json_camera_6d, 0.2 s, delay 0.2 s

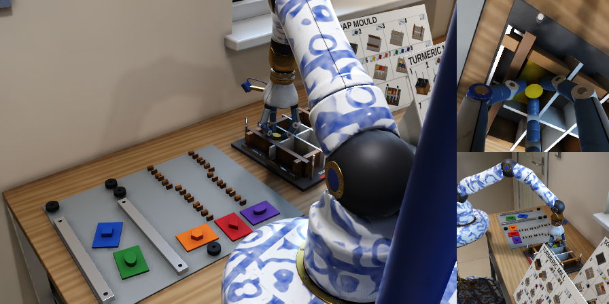R 124 -48 1198, -5 85 52, 79 -29 54, 25, tips 0 -19 145, 19 10 146, -18 11 146. Base. Camera 662, 1 -84 -54
{"arm": {"position": [0.124, -0.048, 1.198], "rotation": [-0.616, -0.435, 0.656, 0.786, -0.292, 0.545], "gripper": 0.025, "thumb": [0.000, -0.019, 0.145], "index": [0.019, 0.010, 0.146], "middle": [-0.018, 0.011, 0.146]}, "base": [0.000, 0.000, 0.000]}

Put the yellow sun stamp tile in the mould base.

{"arm": {"position": [0.124, -0.050, 1.197], "rotation": [-0.616, -0.436, 0.656, 0.786, -0.293, 0.545], "gripper": 0.028, "thumb": [0.000, -0.023, 0.146], "index": [0.019, 0.010, 0.146], "middle": [-0.018, 0.011, 0.146]}, "base": [0.000, 0.000, 0.000]}
